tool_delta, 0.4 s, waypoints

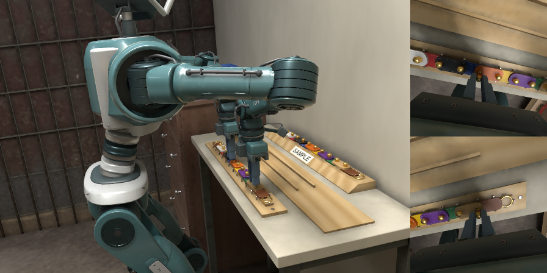R 102 430 948, 0 100 -1, 23 -1 -97, 13. L 51 430 1162, 0 100 -1, 24 -2 -97, 13. Base. Camera 1283, -3 29 96, 100 9 0

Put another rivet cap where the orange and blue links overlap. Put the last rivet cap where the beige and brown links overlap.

R505501503500500500487 L504500503500500500487 B500500500
